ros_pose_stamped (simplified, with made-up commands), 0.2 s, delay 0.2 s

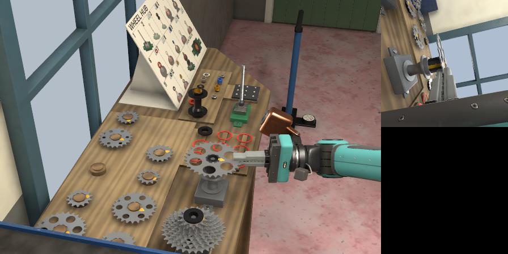R 501 -238 106, 93 35 1, -1 0 100, 1. Base. Camera 262 747 896, 28 -77 -57, -94 -34 0
pose: {position: {x: 0.5010, y: -0.2382, z: 0.1064}, orientation: {x: 0.400, y: 0.580, z: 0.584, w: 0.403}}
gripper: {position: 0.0011}
base: {forward: 0.0000, left: 0.0000, turn_left: 0.000}

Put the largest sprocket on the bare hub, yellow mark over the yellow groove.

pose: {position: {x: 0.5014, y: -0.2378, z: 0.0761}, orientation: {x: 0.400, y: 0.579, z: 0.584, w: 0.403}}
gripper: {position: 0.0000}
base: {forward: -0.0001, left: -0.0002, turn_left: 0.000}
